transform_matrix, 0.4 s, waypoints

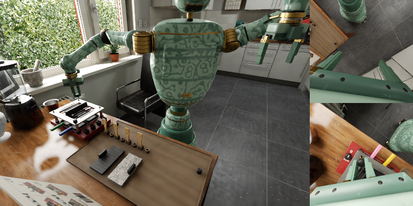R -33 -683 148, 0 1 -100, -16 99 1, 20. L 404 232 454, 0 0 -100, 0 100 0, 110. Base. Camera 925 -272 595, -87 9 -49, 11 99 0
right matrix: -0.987 -0.161 0.000 -0.033 -0.161 0.987 0.007 -0.683 -0.001 0.007 -1.000 0.148; gripper: 0.020
left matrix: -1.000 -0.001 0.003 0.404 -0.001 1.000 -0.004 0.232 -0.003 -0.004 -1.000 0.454; gripper: 0.110
base: 0.000 0.000 0.000

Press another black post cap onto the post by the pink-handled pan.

right matrix: -0.987 -0.161 0.000 -0.033 -0.161 0.987 0.007 -0.684 -0.001 0.007 -1.000 0.138; gripper: 0.000
